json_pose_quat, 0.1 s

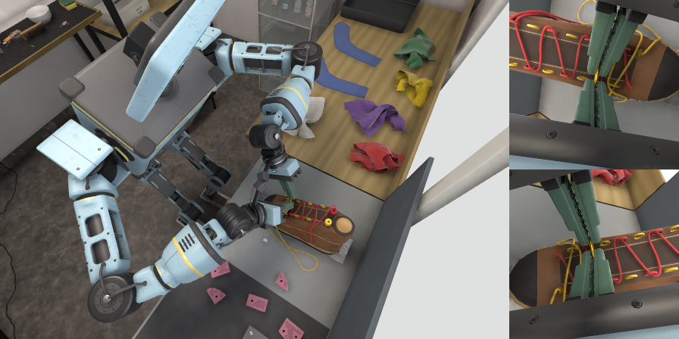R 553 -12 124, 39 74 -55, 81 1 59, 3. L 546 22 133, 58 -21 -79, -81 -1 -59, 3. Base. Camera 652 -301 876, -29 40 -87, 84 54 -4
{"right": {"position": [0.553, -0.012, 0.124], "rotation": [0.071, -0.524, -0.708, -0.469], "gripper": 0.003}, "left": {"position": [0.546, 0.022, 0.133], "rotation": [0.147, -0.648, 0.690, -0.288], "gripper": 0.003}, "base": [0.000, 0.000, 0.000]}

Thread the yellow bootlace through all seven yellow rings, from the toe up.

{"right": {"rotation": [0.071, -0.525, -0.707, -0.468], "gripper": 0.000}, "left": {"gripper": 0.018}}
